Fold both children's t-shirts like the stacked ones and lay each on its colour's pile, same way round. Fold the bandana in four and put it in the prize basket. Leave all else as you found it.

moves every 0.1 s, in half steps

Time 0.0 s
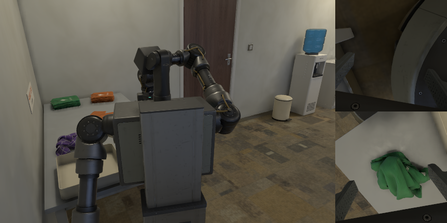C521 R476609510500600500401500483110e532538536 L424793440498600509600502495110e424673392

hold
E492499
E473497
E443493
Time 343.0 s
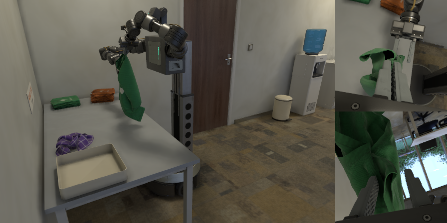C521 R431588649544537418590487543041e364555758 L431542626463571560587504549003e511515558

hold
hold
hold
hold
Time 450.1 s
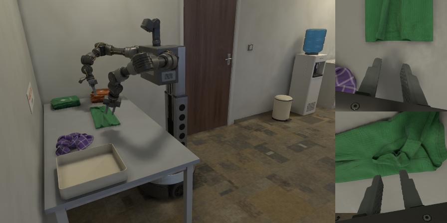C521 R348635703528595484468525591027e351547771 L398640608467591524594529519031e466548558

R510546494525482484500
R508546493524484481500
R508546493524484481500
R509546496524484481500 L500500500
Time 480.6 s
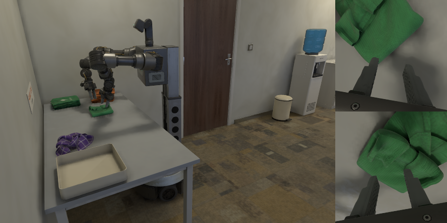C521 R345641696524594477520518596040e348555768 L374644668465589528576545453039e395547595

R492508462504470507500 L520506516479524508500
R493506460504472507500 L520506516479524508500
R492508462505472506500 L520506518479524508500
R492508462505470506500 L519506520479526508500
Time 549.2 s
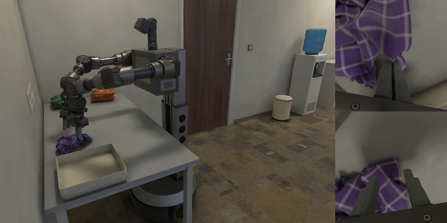C521 R333653582485597482504518598040e353560647 L368648543487599502592512462002e430560525

R509460541474522481500 L511420505515478510500
R509460541475522479500 L512418503515478510500
R508462540478520479500 L511418505515478510500
R508464540479520477513 L511420505516480508500e539464465
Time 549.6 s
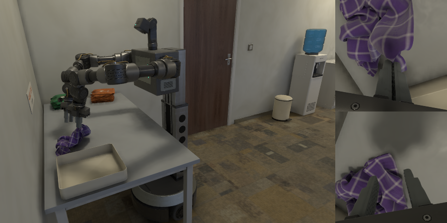C521 R335645590494595468521532592040e345559668 L370632544480598509595522478002e438553516

R513470535481520478500 L512420508517480506500e538460470
R518474531483518478500 L514420511517482506500
R522478526486516477500 L517420514517484504500
R520478525486516477500 L517420514517484504500e533460481
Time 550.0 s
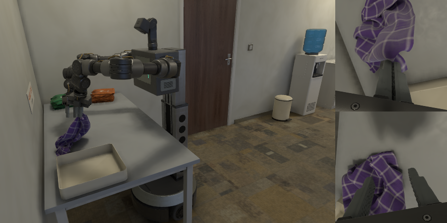C521 R338640596502591459536538585053e342560683 L373619545475596516596526491002e446546510

R519480526489516476500 L515420514518482502500e534452484
R519480526487516475500 L516420515518482502500e532454487
R519480526489516476500 L516420515518484502500
R519480526489516476500 L517420514518484502500
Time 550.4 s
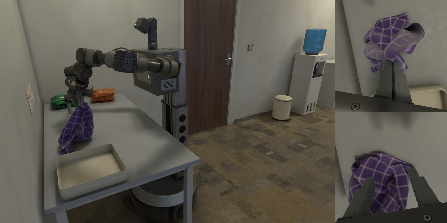C521 R342636601511586450551538577053e342562695 L376603548471593524596528505002e452538507

R520478525489514476500e502506553 L516420512518484502500
R520480525490514475500 L515422514518484502500
R519480526490514475500 L516420515518486502500
R520480525490514475508 L516420515519486500500e530466493
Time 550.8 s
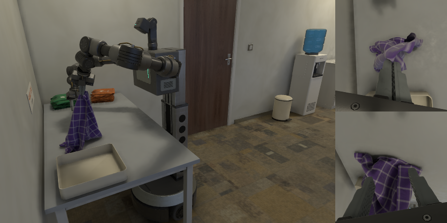C521 R346632606520579442566533568053e343564705 L380585551467589532594528520002e458533505

R523482519490512475500 L517416514519486500500e531462496
R525488513493512477500 L518418516519488500500e530464498
R525492509493510477500 L520416517519488500500e528474497
R523492508493510477500 L521414516520488498500e525474497
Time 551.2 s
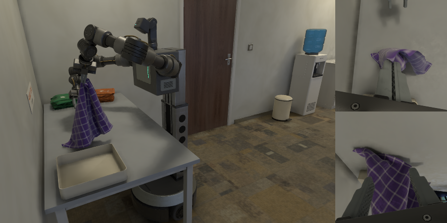C521 R351629609528572436576525561061e344567713 L383569554464584540592524532002e464526504

R525492509493508477500 L521414516520490498500e531466500
R524490511493510477500 L520414517520490498500e531460503
R524492511495508478500 L520416517520490498500e528468504
R523490508495508478500 L520414517520490498500
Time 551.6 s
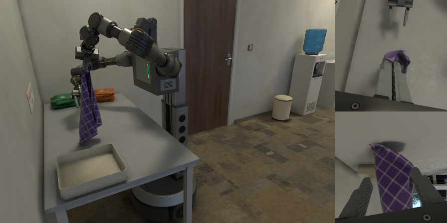C521 R355627611534564432582515555061e346570718 L387552557462579549589518541002e470519504

R526492507495508478500 L519416515521490497500
R525492509493508477500 L519416515521490497500
R524492511494508475500 L519414515521490497500
R522490510495506478500 L520420517518490497500
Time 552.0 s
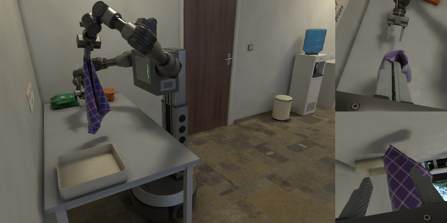C521 R359626612539557428586505550061e348574723 L391537560460573555587511548002e473516505

R516494505498504485500 L514446511
L507478504506498499500
R501500498
hold
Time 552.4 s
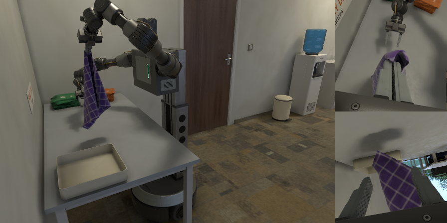C521 R361625613541554426587499549061e349575724 L393530561459570558586507551002e474514506

hold
hold
hold
R502500501 L502500501
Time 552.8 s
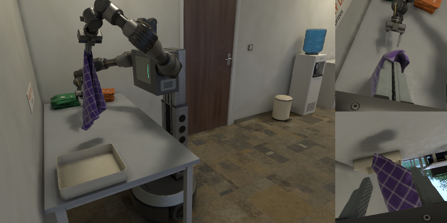C521 R362625613541554426587500549061e349575724 L393530561459570558586507551002e474514506

L502500501
hold
hold
hold
